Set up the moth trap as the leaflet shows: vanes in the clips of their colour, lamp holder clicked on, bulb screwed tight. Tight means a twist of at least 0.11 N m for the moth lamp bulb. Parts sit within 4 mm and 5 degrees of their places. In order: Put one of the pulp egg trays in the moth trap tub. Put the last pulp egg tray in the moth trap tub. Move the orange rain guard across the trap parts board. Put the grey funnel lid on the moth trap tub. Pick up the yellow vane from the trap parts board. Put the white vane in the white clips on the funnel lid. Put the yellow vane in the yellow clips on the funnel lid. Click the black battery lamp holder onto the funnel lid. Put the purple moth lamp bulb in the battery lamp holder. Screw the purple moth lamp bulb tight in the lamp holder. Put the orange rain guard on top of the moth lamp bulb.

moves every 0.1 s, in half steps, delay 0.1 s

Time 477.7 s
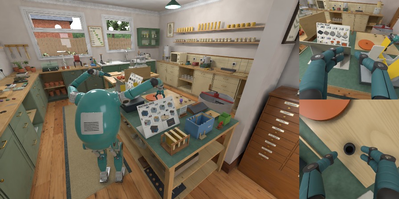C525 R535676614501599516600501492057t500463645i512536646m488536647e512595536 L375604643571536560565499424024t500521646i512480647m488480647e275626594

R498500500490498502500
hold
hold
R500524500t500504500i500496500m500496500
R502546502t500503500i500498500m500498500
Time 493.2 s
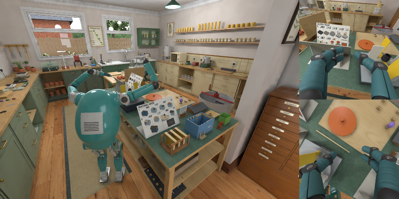C525 R504613617520594529593492463062t500460645i512539646m488539647e514604545 L375604643571536560565499424024t500521646i512480647m488480647e275626594

R541514506505506497500
R577528514507510495500
R598538519509514495500
R602542518511514496500
R600546518511514494500e513536484
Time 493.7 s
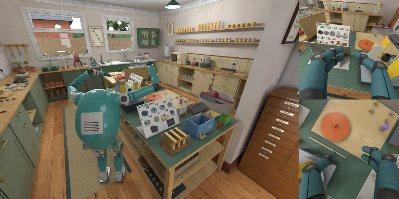C525 R522619620525591532589491455062t500460645i512539646m488539647e517612542 L375604643571536560565499424024t500521646i512480647m488480647e275626594

R598548517509514491500e509526479
R597548517509514491500e508528485
R597550517511514494500e506526485
R595552517511514494500e505526491
R595558513511516494500
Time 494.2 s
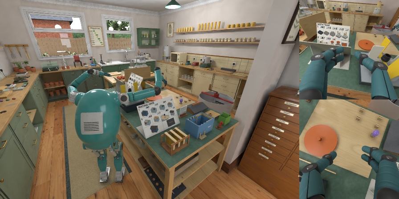C525 R549633624534587536582491443062t500460645i512539646m488539647e519619539 L375604643571537560565499424024t500521646i512480647m488480647e275627594

R593556513513516492500
R593560511511516492500
R592560508513516492500
R590562506513518492500
R589564502513518492500
